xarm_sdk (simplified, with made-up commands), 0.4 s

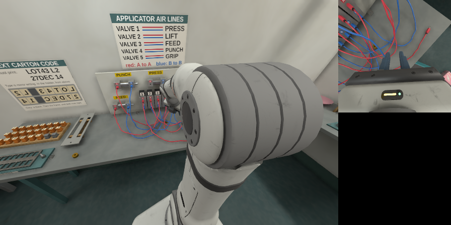R 441 -198 198, 27 -40 -87, -89 -46 -7, 25. Base. Head -29 37. Camera -1 108 601, 70 -39 -60, -49 -87 0
arm.set_servo_cartesian([441.3, -198.3, 198.5, -175.7, -28.7, -64.9])
arm.set_gripper_position(197)
base.move(0.0, 0.0, 0.0)
head.move(-29.1, 37.0)

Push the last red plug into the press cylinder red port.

arm.set_servo_cartesian([385.1, -279.6, 166.8, -178.0, -28.8, -78.8])
base.move(-0.1, 0.0, 0.0)
